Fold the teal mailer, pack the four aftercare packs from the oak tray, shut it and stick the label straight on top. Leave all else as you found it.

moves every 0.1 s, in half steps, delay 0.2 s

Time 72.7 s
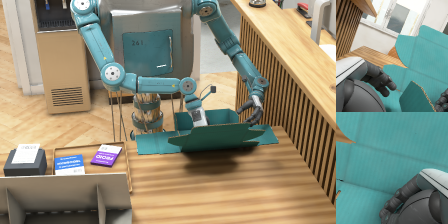C532 R539776649544589513492518402000t515545623i522550625m504542620e447722674 L573770672424536446449517584059t515490624i521416625m504416625e568734775

L550512411502498499500
L550512411e534502404
L547512410
L541510405
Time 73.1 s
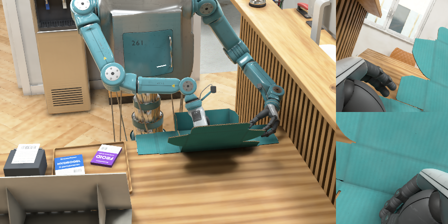C532 R539776649544589513492518402000t515545623i522550625m504542620e447722674 L585772655424535446448516584060t515491624i521416625m504416625e576736754

L532506403
L521504403
L511504405
L490504418
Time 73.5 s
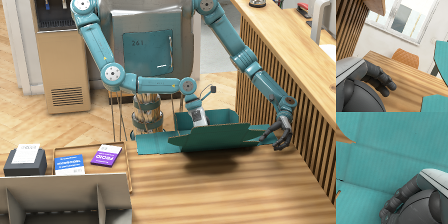C532 R539776649544589513492518402000t515545623i522550625m504542620e447722674 L593774635424535446448516584060t515491624i521416625m504416625e578733729

L453504448
L437504482
L458500519500498500500
L486492540498498501500e503520572
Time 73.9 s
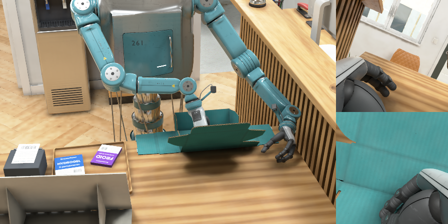C532 R539776649544589513492519402000t515545623i522550625m504542620e447722674 L587774621424536446449516584060t515491624i521416625m504416625e574734720

L499482546498498501500
L498474544496498502500
L491472542
L482474540497498503500
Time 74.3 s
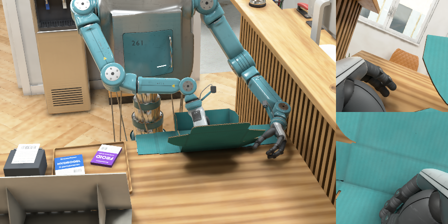C532 R539776649544589513492519402000t515545623i522550625m504542620e447722674 L583771628425536445447517583060t515491624i521416625m504416625e576737736

L472478537495498504500
L465482531494496502500
L457488522494496502500
L452494515494498502500t501501501
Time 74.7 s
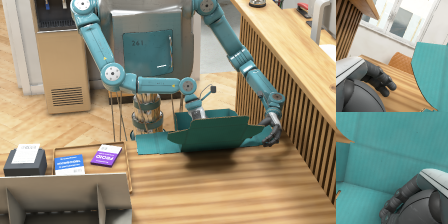C532 R539776649544589513492519402000t515545623i522550625m504542620e447722674 L579765637425533442445519582059t515490624i521416625m504416625e574738749

L450502510494498502500
L452510504496498502500
L458516502
L470516499t500498499i500503500m500503500
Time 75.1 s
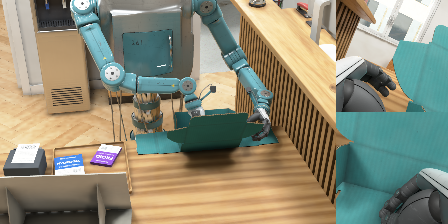C532 R539776649544589513492519402000t515545623i522550625m504542620e447722674 L568764640426530439443521579059t515490625i521416625m504416625e567741754

L480512499t500493499i500506500
L488508498t501481497i500513499m500507499
L491508499t501475496i499518498m501509499e498500501
L488508498t501485498i499515499m500505500e498500501
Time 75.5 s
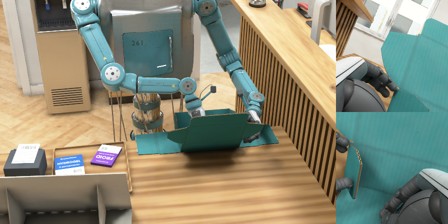C532 R539776649544589513492519402000t515545623i522550625m504542620e447722674 L563766640427530439443522579053t515486624i521418625m504419625e564742755

R497524503 L485510500t500500501i500510499m500500501e496502500
L480510498t499512503i500506500m500496501e495502498
L479510496t499514502i500505499m500496500e497502497
L478508494i500507500e498502494
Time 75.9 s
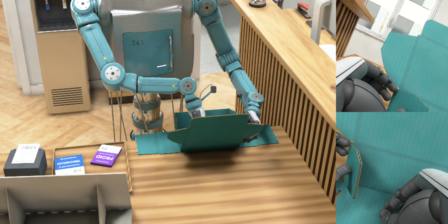C532 R539776650544589513492518402000t515545623i522550625m504542620e447722674 L562767640428529438441522578034t516470622i521417625m504424625e563743755

L480508493e498502494
L480506493e498502494
Le500502496
hold
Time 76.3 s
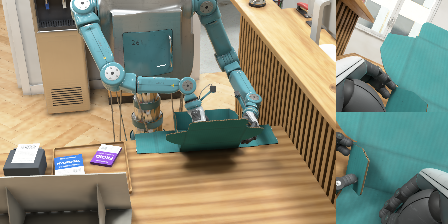C532 R538776650543589513491519402000t515546622i522550625m504542620e447722674 L561767640428529437441522578049t515481624i521413625m504420624e563743754

hold
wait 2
L496506495t500502501i500509500m500500501
L505506496t500508501i500504500m500495501
L514506497500504500500t500515501i500496500m500489501
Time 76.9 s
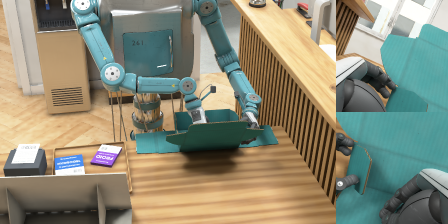C532 R538776650543589513491519402000t515546622i522550625m504542620e447722674 L561767639428529438441522578050t515482624i521413625m504420624e563743754

L520506496501502502500t500517500i500492500m500487500
L518504491506504510500t500514499
L510504487515506520500t499510499
L506504487516506524500t499507499
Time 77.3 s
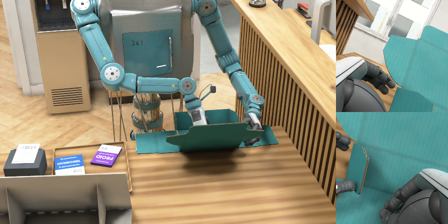C532 R538776650544589513491519402000t515546622i522550625m504542620e447722674 L563768639425528440443519580076t515499625i521407626m504407625e565742752

L506504487516506524500
L505504485517506526500
L501504487516504524500t501499500
L487504490509502516500t501498500
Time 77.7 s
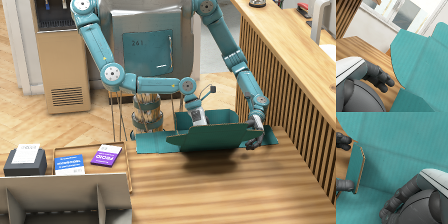C532 R538776650544589513491519402000t515546622i522550625m504542620e447722674 L564768636418521447445498584084t514505624i521406626m504406625e572739748

L474504495t501497500e501498502
L466502496t501497500e498500505
L470502495e495502504
L479502496t501498501e494504502
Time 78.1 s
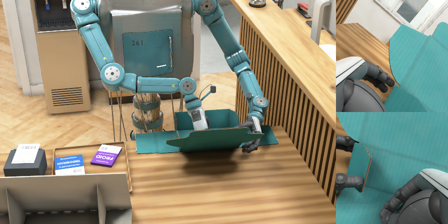C532 R538776650543589513491519402000t515546622i522550625m504542620e447722674 L559768635416517448446492584081t515502624i521406626m504406625e573739747

Le496502502
hold
hold
Lt499499500
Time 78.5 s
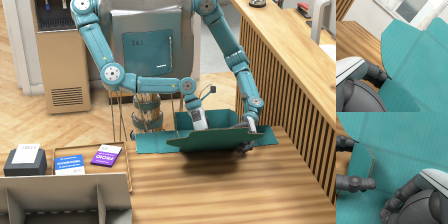C532 R538776650544589513491519402000t515546622i522550625m504542620e447722674 L556768635416517448446492584080t516501625i521406626m504406625e572739748

hold
L504504498
Lt499498500
L503504497
hold
Lt498498500
hold
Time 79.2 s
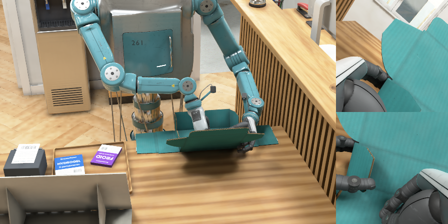C532 R538776650544589513491519402000t515546622i522550625m504542620e447722674 L556768635416517448446492584080t516501624i521406626m504406625e572739747

L504502498499500498500t499498500m500501500
L504502500498502496500t499493500i500503500m500503500
L505502502498502496500t499483501i500510501m500506500
L505502502498502494500t500471500i500518501m500509500
L506502504496502495500t499465497i499521500m500510499
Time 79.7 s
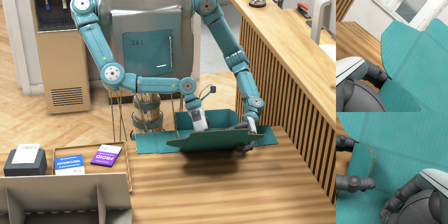C532 R538776650544589513492519402000t515546622i522550625m504542620e447722674 L557768635416518449447493584078t517500624i521407625m504408625e572739748

L508502503496502495500
L503502503496502495500t500471491i500521495m501514498
L501500502496502495500t501485495i500517496m500516499
L501500502497502497500t500498499i500505499m500505500
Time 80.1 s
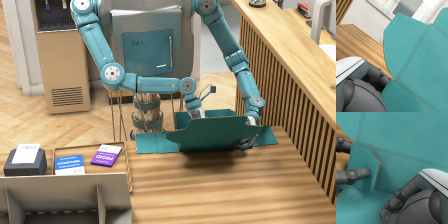C532 R538776650543589513491519402000t515546622i522550625m504542620e447722674 L558768636416520449447497585031t517468622i520426626m504419624e571739748

L503502503497502497500t499511504i500491503m499490501
L503502503498502496500t500508504i500492503m500490501
L503502503498502496500t500506502i500494501m500493500
L503500501496502495500t500500501i500501500m500501500
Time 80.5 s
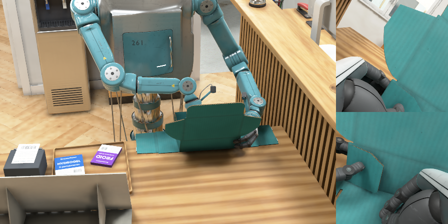C532 R538776650543589513492519402000t515546622i522550625m504542620e447722674 L558768637416521450449501586025t517466622i520429625m504422624e571740749

L503500501496502495500t500501500i500501500m500500499
L503500501497502497500i500501500m500501500
L503500501498502496500m500501500
L500502500498502494500t498506501i501503499m500504501
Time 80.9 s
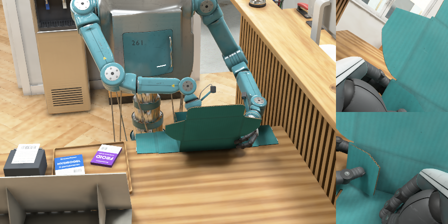C532 R538776650544589513492519402000t515546622i522550625m504542620e447722674 L558768638416523451450504587030t517468623i520427626m504420624e571740749

L500502500496502495500m500505501
L501500502497502497500t499498500i500507499m500500501
L503500501497502497500t501488497i500508498m501500500
L502500499498502494500t502484496i500509498m500500499
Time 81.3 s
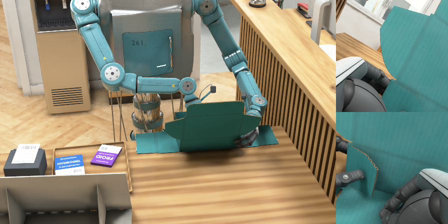C532 R538776650543589513491519402000t515546622i522550625m504542620e447722674 L558768638416524451452508587031t516473624i521429625m504424625e570740749

L500502500498502494500t502485496i500508498m500502499
L500500500496502495500i500509498m500504499
L501502502497502497500i500509498
L503502501497502497500t500496499i500509498m500503500
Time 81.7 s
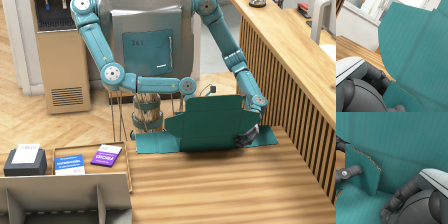C532 R538776650543589513491519402000t515546622i522550625m504542620e447722674 L558768639416526452453511588014t517459621i521436624m504425624e570740749

L503502501498502496500t499499500i500505499
L500502500498500496500t499498499i499505499
Lt500496499m500502500
Lt500495499i499507499
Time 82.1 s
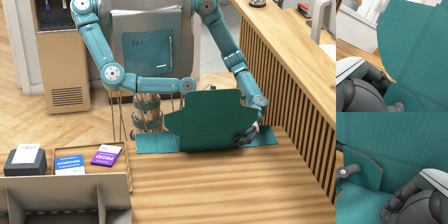C532 R538776650544589513492519402000t515546622i522550625m504542620e447722674 L558768639416527453455514588010t517459621i521439624m504428624e570740749

Lt501492498i500509498m500503500
L500502500499502498500t500497499i500506498m500501500
L499504503497504493500t500496499i500506498
L499506503495506487500t500498499i500503499
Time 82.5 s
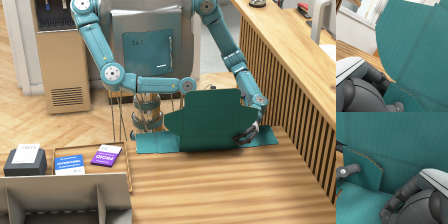C532 R538776650543589513492519402000t515546622i522550625m504542620e447722674 L558768640417528452455515588007t517457621i521439625m504431624e570740749

L497506503495506487500t499500500i500501500
L497508503497506486500t499502500i500499500m500498500
L498508505497506486500t499503501i500499500m500497500
L500506504495506487500t500501500i500501500m500499500
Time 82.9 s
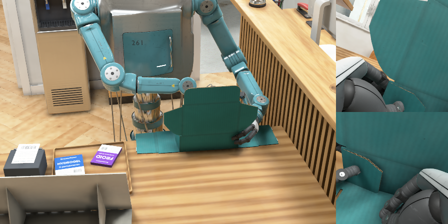C532 R538776650543589513492519402000t515546622i522550625m504542620e447722674 L558769641418534455461523589009t517457621i521437625m504430624e570740749

L500506504495506487500t500501500i500502499m500499500
L500506504495506487500t500508501i499496499m500495500
L500506504495506487500t498519503i499493500m500493501
L500506504497506486500t498519502i500494500m500496501
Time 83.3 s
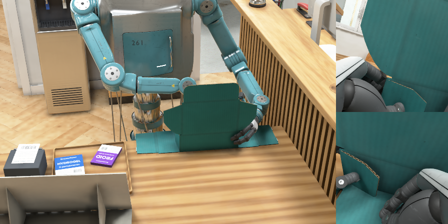C532 R538776650544589513492519402000t515546622i522550625m504542620e447722674 L557770642419541457467530590015t517460621i521433625m504427624e570740749

L499504503497506486500t498521501i500493500m500495501
L499510503495506489500t499517500i500494499m500498500
L498520501i501495500m500499500
L499528498t500500501i501497500m500502500
